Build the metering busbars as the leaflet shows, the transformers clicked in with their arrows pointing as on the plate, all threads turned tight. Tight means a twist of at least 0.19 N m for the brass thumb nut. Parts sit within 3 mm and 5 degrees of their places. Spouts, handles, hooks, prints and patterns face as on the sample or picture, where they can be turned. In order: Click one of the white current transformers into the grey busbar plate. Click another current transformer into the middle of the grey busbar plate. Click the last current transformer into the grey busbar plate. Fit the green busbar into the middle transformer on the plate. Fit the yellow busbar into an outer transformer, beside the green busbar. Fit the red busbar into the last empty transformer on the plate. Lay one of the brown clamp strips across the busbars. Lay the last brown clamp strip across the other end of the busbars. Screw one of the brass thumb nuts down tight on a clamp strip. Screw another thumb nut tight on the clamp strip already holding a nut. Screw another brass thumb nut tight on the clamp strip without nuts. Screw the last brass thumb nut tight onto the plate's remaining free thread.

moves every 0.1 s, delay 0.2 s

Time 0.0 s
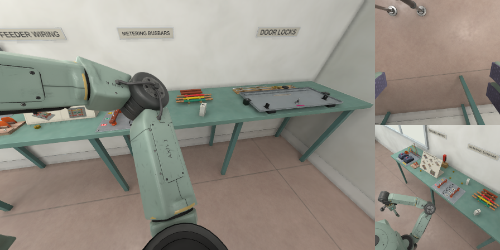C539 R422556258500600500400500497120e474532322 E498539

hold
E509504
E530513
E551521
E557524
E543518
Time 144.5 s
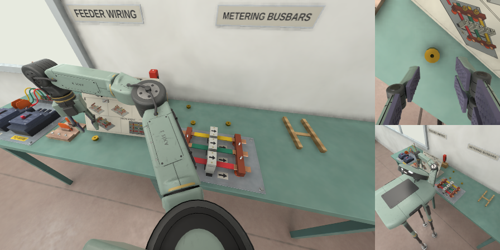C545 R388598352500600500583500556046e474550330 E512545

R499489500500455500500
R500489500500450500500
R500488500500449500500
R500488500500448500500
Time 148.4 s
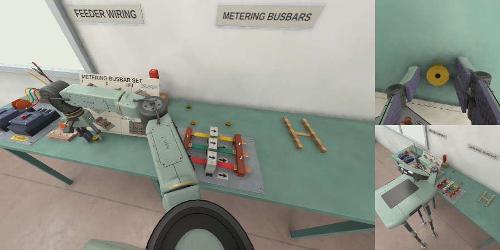C545 R385616352500600500400500495046e473564333 E512545

hold
hold
hold
hold
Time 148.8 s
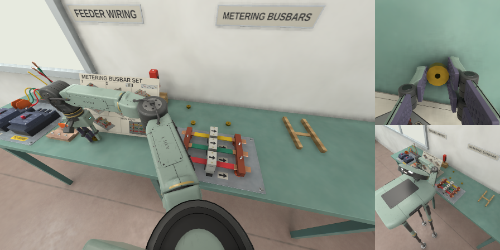C545 R385617352500600500400500494026e473564333 E512545

hold
hold
hold
hold
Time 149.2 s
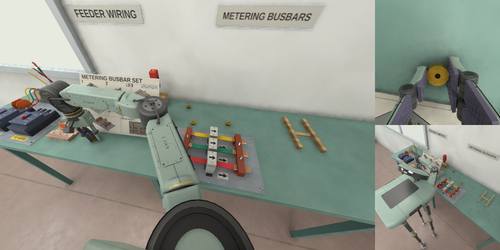C545 R385617352500600500400500494025e473564333 E512545

hold
R500492500
R502483499500499500500
R510471497500497500500
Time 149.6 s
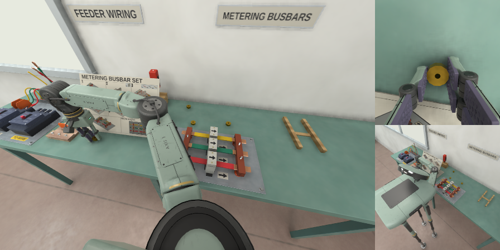C545 R385616352500600500400500494025e473564333 E512545

R521465496500495500500
R538470493500492500500
R553480489499488500500
R560488488499486500500e562489508
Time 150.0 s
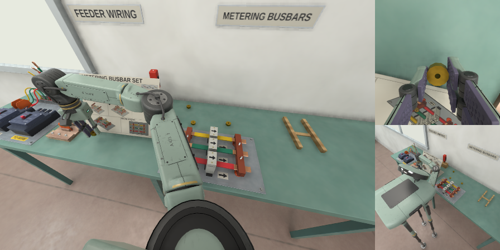C545 R394603350500600501401500487025e482557335 E512545

R563491487499486499500e563487503
R564493486499486499500
R564493486499486499500
R565493487499486499500e562496490
